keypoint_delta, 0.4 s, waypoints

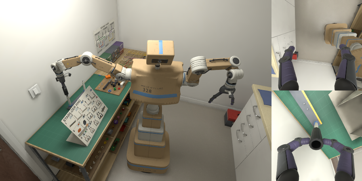R -622 919 1096, 0 100 -1, 56 -1 -83, 28, tips 0 -24 129, 0 21 130. L 599 780 797, 0 100 0, -99 0 12, 126, tips 0 75 146, 0 -74 147. Base. Camera 1164, 1 65 76, 100 -1 0

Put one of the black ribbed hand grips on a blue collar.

R500587499508501489492501513t500507497i500489496 L500500500 B500500500
